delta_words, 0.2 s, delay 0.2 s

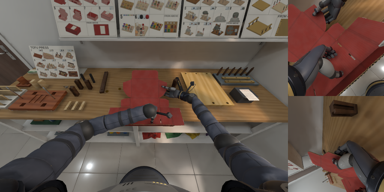R 146 520 563, -93 -24 28, 1 73 68, 0, tips 16 41 122, 21 56 125, 4 57 125, -13 57 122, -28 57 109. L 62 610 348, -2 100 -9, -24 -9 -97, 60, tips 16 -8 124, 21 -84 125, 4 -84 125, -12 -86 122, -28 -88 109. Base. Head 0 48. Camera 1470, 0 74 67, 100 0 0

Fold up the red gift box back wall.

R up 40 near 59 tipaway 25 ccw 7 tipright 11 open 2t500497502i500499500m500499500r500497499l501499500 L left 2 down 11 near 3 tipnear 2 tipleft 1 open 5t500500500i501498501m500493502r500500500l500499500 B500500500 E501500
